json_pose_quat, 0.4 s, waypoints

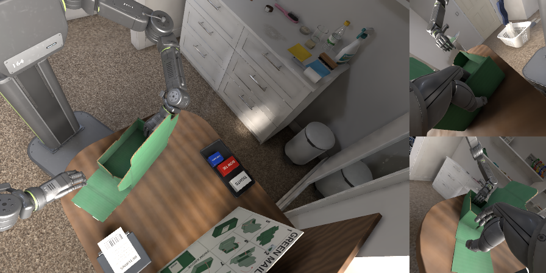R 455 -219 90, 3 34 -94, 18 92 34, 42, tips 12 12 104, 18 67 106, 3 67 105, -11 67 102, -23 69 92. L 501 109 27, -3 -12 -99, 24 96 -12, 10, tips 14 -25 104, 18 -50 105, 4 -46 104, -10 -43 102, -24 -44 91. Base. Camera 797 -266 888, -11 51 -86, 82 54 22
{"right": {"position": [0.455, -0.219, 0.090], "rotation": [0.002, -0.091, -0.981, -0.173], "gripper": 0.042, "thumb": [0.012, 0.012, 0.104], "index": [0.018, 0.067, 0.106], "middle": [0.003, 0.067, 0.105], "ring": [-0.011, 0.067, 0.102], "little": [-0.023, 0.069, 0.092]}, "left": {"position": [0.501, 0.109, 0.027], "rotation": [0.005, -0.123, -0.991, 0.061], "gripper": 0.010, "thumb": [0.014, -0.025, 0.104], "index": [0.018, -0.050, 0.105], "middle": [0.004, -0.046, 0.104], "ring": [-0.010, -0.043, 0.102], "little": [-0.024, -0.044, 0.091]}, "base": [0.000, 0.000, 0.000]}

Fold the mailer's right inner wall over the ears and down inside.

{"right": {"position": [0.453, -0.238, 0.086], "rotation": [-0.006, -0.025, -0.976, -0.216], "thumb": [0.012, 0.012, 0.105], "index": [0.018, 0.066, 0.105], "middle": [0.003, 0.066, 0.105], "ring": [-0.011, 0.066, 0.102]}, "left": {"position": [0.498, 0.109, 0.099], "rotation": [0.005, -0.092, -0.994, 0.059], "gripper": 0.025, "thumb": [0.013, -0.020, 0.104], "index": [0.017, -0.057, 0.106], "middle": [0.004, -0.056, 0.105], "ring": [-0.010, -0.057, 0.102], "little": [-0.024, -0.058, 0.091]}}
